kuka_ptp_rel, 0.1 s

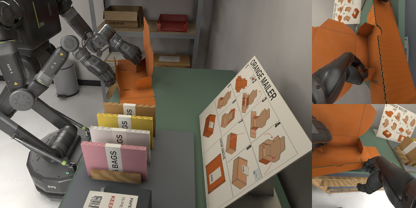R joints 6 12 -25 137 -7 -98 54, 375 -115 867, 13 28 -95, 93 -37 2, 49, tips 15 15 124, 21 78 125, 4 79 125, -13 79 122, -27 81 110. L joints 29 15 -45 114 -4 -79 -4, 493 66 865, 46 37 -81, -72 69 -9, 0, tips 16 -40 122, 17 -51 123, 7 -45 62, -10 -43 56, -22 -41 51. Torso joints 292. Base. Camera 699 -1024 1370, -8 82 -56, 99 11 1

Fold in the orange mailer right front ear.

R: PTP_REL {A1 0.65, A2 0.90, A3 0.57, A4 1.04, A5 1.71, A6 -0.69, A7 -1.46}
R: GRIP(45.0)
R: SET_thumb({thumb_x 0.5, thumb_y 2.6, thumb_z 0.0})
R: SET_index({index_x 0.0, index_y -1.8, index_z 0.0})
R: SET_ring({ring_x 0.0, ring_y -1.1, ring_z 0.0})
R: SET_little({little_x -0.1, little_y -1.7, little_z 0.0})
